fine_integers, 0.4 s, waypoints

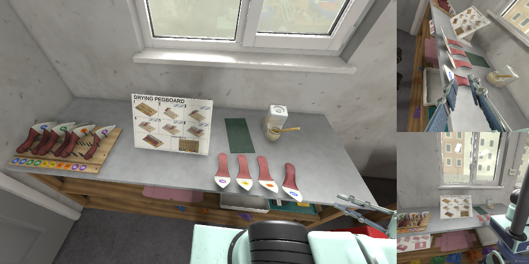R 247 -367 141, 58 72 -39, 64 -11 76, 28. Base. Head 6 49. Camera -3 144 762, 66 7 -75, 10 -99 0
24741,-36738,14075,15421,20643,17150,2766,0,0,0,1014,8516

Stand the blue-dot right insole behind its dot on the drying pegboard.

24750,-36797,14045,15425,20645,17157,2769,-3,4155,-6,982,8502
